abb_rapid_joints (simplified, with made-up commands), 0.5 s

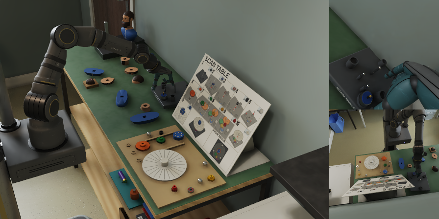R joints -45 35 -47 95 45 27 -23, 592 85 86, 1 2 -100, 100 1 1, 57, tips 13 -9 104, 13 84 105, 5 37 63. Torso joints 516. Base. Camera -102 -1350 1037, 36 75 -56, 90 -44 0
MoveAbsJ [-45.0,35.0,-47.1,94.8,44.8,26.9,-22.5], v10, fine, tool0;
g_MoveTo 57.1;
Set_thumb [13.0,-9.1,103.7];
Set_index [12.7,84.5,105.3];
Set_middle [5.2,36.7,62.7];
Set_torso [516.1];
Set_base [0.0,0.0,0.0];

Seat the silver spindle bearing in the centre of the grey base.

MoveAbsJ [-41.1,21.2,-45.2,111.1,45.0,20.5,-35.0], v150, fine, tool0;
g_MoveTo 23.7;
Set_thumb [13.2,14.4,90.4];
Set_index [13.8,60.8,91.1];
Set_middle [5.1,36.8,62.0];
Set_base [-0.1,-0.1,0.0];
